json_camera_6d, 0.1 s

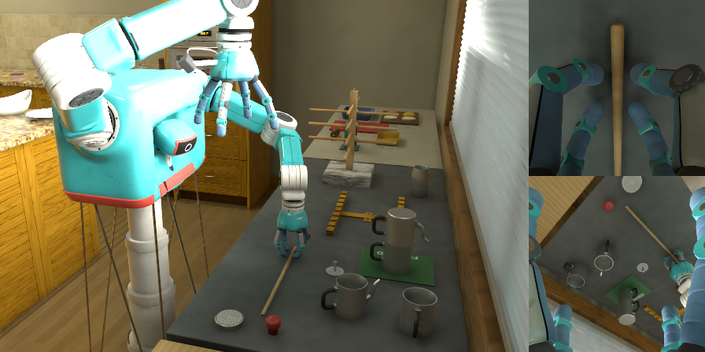R -52 -100 895, 0 94 33, 28 -32 91, 126, tips 0 -73 123, 72 0 123, 0 72 123, -72 0 123. L 76 207 1364, 0 94 33, 88 -15 45, 34, tips 0 24 123, 23 0 123, 0 -23 123, -24 0 123. Base. Camera 664, 0 -94 -33
{"right": {"position": [-0.052, -0.100, 0.895], "rotation": [-0.961, -0.094, 0.260, 0.276, -0.318, 0.907], "gripper": 0.126, "thumb": [0.000, -0.073, 0.123], "index": [0.072, 0.000, 0.123], "middle": [0.000, 0.072, 0.123], "ring": [-0.072, 0.000, 0.123]}, "left": {"position": [0.076, 0.207, 1.364], "rotation": [-0.478, -0.289, 0.829, 0.878, -0.154, 0.453], "gripper": 0.034, "thumb": [0.000, 0.024, 0.123], "index": [0.023, 0.000, 0.123], "middle": [0.000, -0.023, 0.123], "ring": [-0.024, 0.000, 0.123]}, "base": [0.000, 0.000, 0.000]}

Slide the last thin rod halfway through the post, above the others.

{"right": {"position": [-0.052, -0.100, 0.895], "rotation": [-0.961, -0.094, 0.260, 0.276, -0.318, 0.907], "gripper": 0.126, "thumb": [0.000, -0.073, 0.123], "index": [0.072, 0.000, 0.123], "middle": [0.000, 0.072, 0.123], "ring": [-0.072, 0.000, 0.123]}, "left": {"position": [0.076, 0.215, 1.367], "rotation": [-0.478, -0.287, 0.830, 0.878, -0.155, 0.452], "gripper": 0.034, "thumb": [0.000, 0.023, 0.123], "index": [0.022, 0.000, 0.123], "middle": [0.000, -0.023, 0.123], "ring": [-0.023, 0.000, 0.123]}, "base": [0.000, 0.000, 0.000]}
